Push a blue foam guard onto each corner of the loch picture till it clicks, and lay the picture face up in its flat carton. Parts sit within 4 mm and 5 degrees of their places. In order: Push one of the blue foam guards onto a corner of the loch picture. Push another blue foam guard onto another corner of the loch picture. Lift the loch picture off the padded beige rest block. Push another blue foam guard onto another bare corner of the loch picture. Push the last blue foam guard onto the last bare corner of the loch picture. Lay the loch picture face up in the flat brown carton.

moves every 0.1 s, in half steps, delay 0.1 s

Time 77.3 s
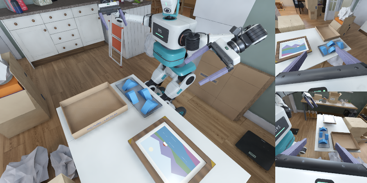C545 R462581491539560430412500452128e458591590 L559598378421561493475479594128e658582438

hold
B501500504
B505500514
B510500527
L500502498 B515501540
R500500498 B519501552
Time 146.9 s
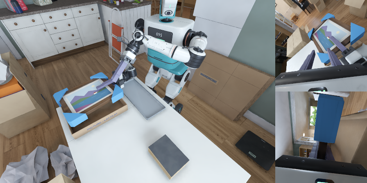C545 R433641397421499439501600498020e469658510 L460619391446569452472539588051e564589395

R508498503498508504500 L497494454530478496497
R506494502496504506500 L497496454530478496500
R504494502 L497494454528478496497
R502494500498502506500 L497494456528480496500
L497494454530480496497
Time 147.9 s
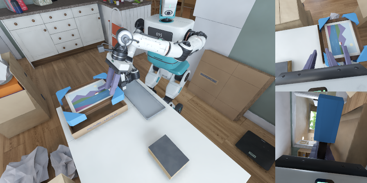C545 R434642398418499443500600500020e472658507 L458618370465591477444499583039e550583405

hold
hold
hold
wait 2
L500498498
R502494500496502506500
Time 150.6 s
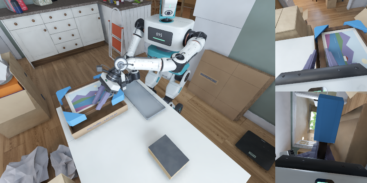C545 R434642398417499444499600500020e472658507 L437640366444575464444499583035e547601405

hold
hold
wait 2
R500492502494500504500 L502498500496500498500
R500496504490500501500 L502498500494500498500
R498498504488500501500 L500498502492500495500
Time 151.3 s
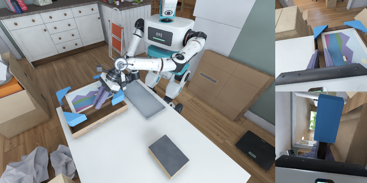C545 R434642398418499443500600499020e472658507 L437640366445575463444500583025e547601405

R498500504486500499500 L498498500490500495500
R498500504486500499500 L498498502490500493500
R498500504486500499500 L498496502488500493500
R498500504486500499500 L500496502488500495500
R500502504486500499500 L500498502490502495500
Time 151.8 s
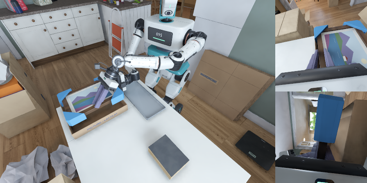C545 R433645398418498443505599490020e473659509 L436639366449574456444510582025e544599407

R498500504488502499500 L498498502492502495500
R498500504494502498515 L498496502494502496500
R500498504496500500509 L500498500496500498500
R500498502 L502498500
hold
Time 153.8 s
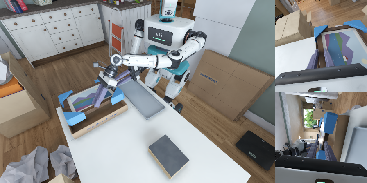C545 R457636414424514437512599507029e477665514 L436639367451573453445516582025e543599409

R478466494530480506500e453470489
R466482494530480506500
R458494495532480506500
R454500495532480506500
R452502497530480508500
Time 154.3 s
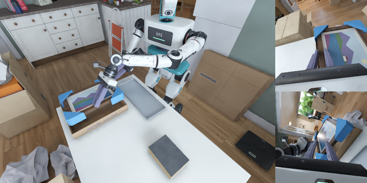C545 R448632413436530430502593538039e464657514 L436639367451573453445516582025e543599409

R450504497530480508500
R450504497530482506500
R452504497530482506500
R452504497532480506500
R452502499532480506500
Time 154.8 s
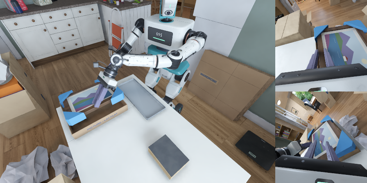C545 R434633411446547430487578562039e451646516 L436639367451573453445516582025e543599409

R452504499530480506500
R454506499530480506500
R456506499532480506500
R456508501532480506500
R458510501530480506500
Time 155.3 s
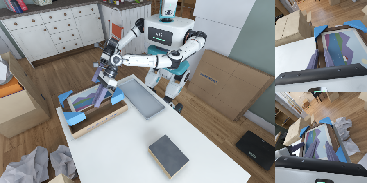C545 R421635411456564437469555578039e443634515 L436639367451573453445516582025e543599409

R458512501530482506500
R460512501532482506500
R462514501532480506500
R460514501530480508500
R462514503528480508500
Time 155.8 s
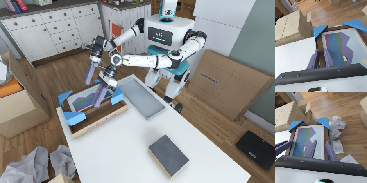C545 R409639411462578451452529583039e440622510 L436639367451573453445516582025e543599409

R470510502524484506500
R480506501516490503500
R490502501508496503500
hold
hold
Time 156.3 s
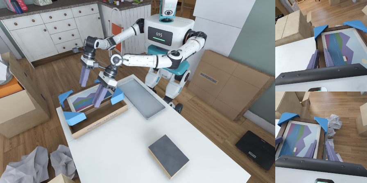C545 R405640412463583458444516581039e440617507 L436639367451573453445516582025e543599409

hold
R500500500500500500500
hold
R502508500
R502522498
R502532498
R504530496
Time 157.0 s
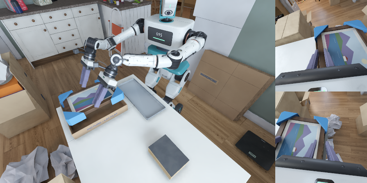C545 R405645411463583458444516581039e440619507 L436639367451573453445516582025e543599409

R502520498
R502512498
R502508498
hold
hold
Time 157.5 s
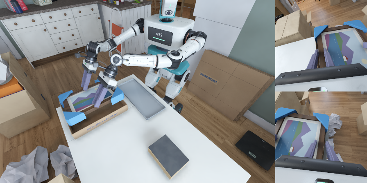C545 R405648411463583458444516581038e441621507 L436639367451573453445516582025e542599409

R502504500500500500461
hold
hold
hold
R500504500
hold
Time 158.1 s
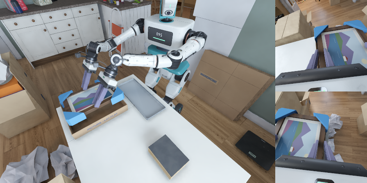C545 R405648411463583457444517581024e441621508 L436639367451573453445516582025e543599409

hold
R500500500504500500500 L500498500500500502500
R500498498506500502500 L502498498502500502500
R502494498508500505500 L504502496506500504500
R502492496510500507500 L504504494508500507500
R502490496510500507500 L507508492510500507500
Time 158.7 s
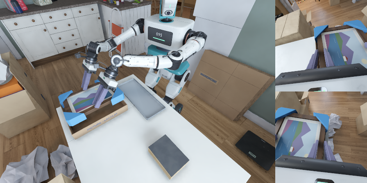C545 R406648410462584461444513582024e442619505 L436641366450574455444513582025e544600407

R504494496510500507500 L506510494511500509500
R504496496509500509500 L506512494509500509500
R502496496509500509500 L506512494510500507500
R502496498510500507500 L504512496510500505500
R502496498506500504500 L502506498506500504500
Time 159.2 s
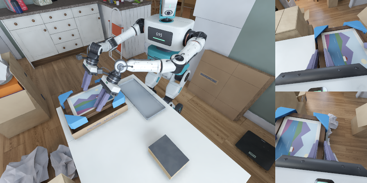C545 R407647408457585469443501582024e444615500 L437646364445575462444501583025e548604404

L504500500
hold
hold
hold
R500496500504500502500 L500498500504500500500
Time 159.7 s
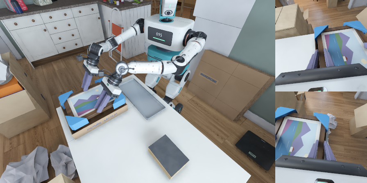C545 R407647408456585469443500582024e445615499 L438646364445574462444500583025e548604404

R500494500506500502500 L500502500506500502500
R500494500506500502500 L500504500506500502500
R502494500508500503500 L500504500506502502500
R502494498506500502500 L502502496506502502500
R504496494504500502500 L504502494504500502500
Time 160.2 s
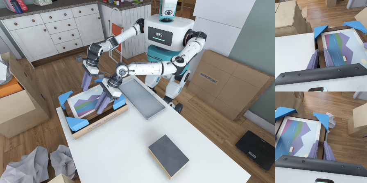C545 R407646407455586475443495582024e447612496 L438648363444576467444494583025e548605404

R504500494 L504500494500500500500
R502502496498500500500 L504496494498500498500
R500506498496500498500 L502494498496500496500
R498508500496500498500 L498496500494500496500
R492504499 L494496498
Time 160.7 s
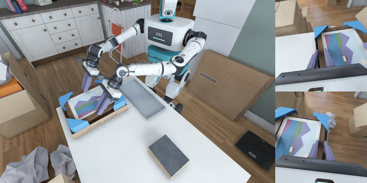C545 R407648406457586472443498582024e447613496 L438649362446576465444498583025e547605405

R490500497500500500500 L492498495
R492500497500500502500 L494500498
R496504500 L496504498498500502500
R500508500500500504500 L500508500498500504500
R502510502498500504500 L502508502498500504500
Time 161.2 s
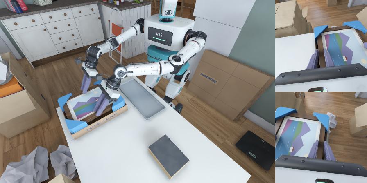C545 R405650406456585472443498582024e447614496 L436650361445575464444498583025e545605406

R504508504498500504500 L504506502498500504500
R504504504 L504502502e511498491
R502500502500500502500 L502500502500500502500
R500494500
R500494502
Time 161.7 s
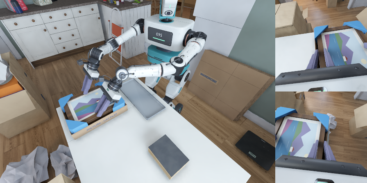C545 R406652406455584471443498582024e446616497 L436652362444574464444498583025e547606405

hold
hold
R502502500 L502502500
R502508500 L502508500
R502516500 L502514500
R500520502 L500518500
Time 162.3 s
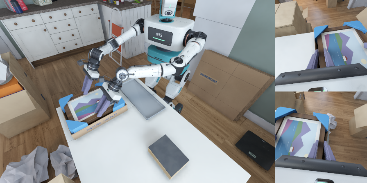C545 R406654406455584471443498582024e447618498 L437654362444574464444498583025e548607405

R500522502 L500522502
R500522502 L502522500
R502516500 L502516500
R502512500500500500514 L500512500498500500514
R500506502500500500505 L500504500498500500505
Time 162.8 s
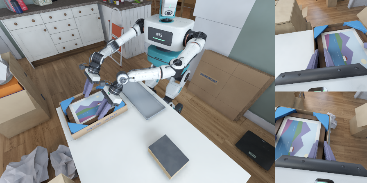C545 R406660406455584471443498582024e447621498 L436660362444574463444498583025e547610406

hold
hold
hold
R500500502 L502502498
R500498502
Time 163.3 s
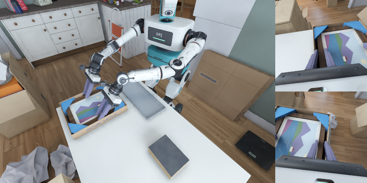C545 R406660406455584470443499582029e447621498 L436660362444574463444499583030e547610406

R500490500 L500492502
R502478500 L502480502
R506462504 L506462504
R509450511 L514452507
R520440525 L531440510
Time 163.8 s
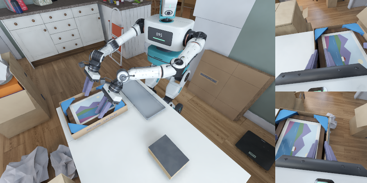C545 R407653407455584470443498582029e446618498 L438653362443574463444499583030e549607404

R533432538 L549432515
R539430547 L557430518
R539432547 L557432520
R531446538 L547446515
R522464526 L531464510
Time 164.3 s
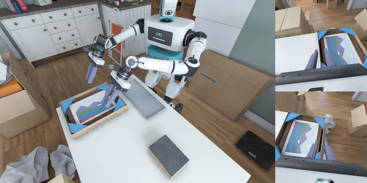C545 R416635418454584470443499582029e441615504 L452635367443573462444499583030e563601395

R511484513 L516484507
L504494502
hold
hold
hold
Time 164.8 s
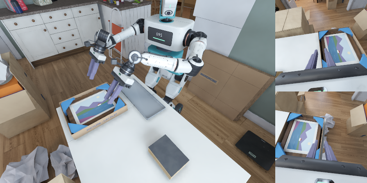C545 R417633420455584471443498582029e441614504 L454633368444574463444499583030e565600394

hold
R500502498
R500504498 L498500500
hold
hold
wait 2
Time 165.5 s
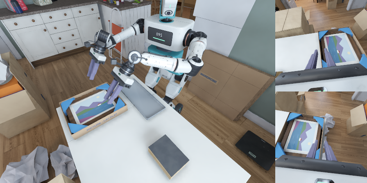C545 R417633420455584471443498582029e441614504 L453633368444574463444499583030e565600394

hold
hold
hold
hold
hold
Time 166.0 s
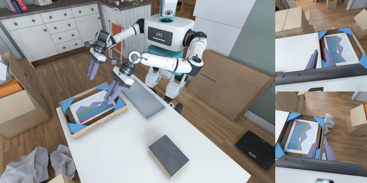C545 R417633420455584471443498582029e441614504 L453633368444574463444499583030e565600394

done
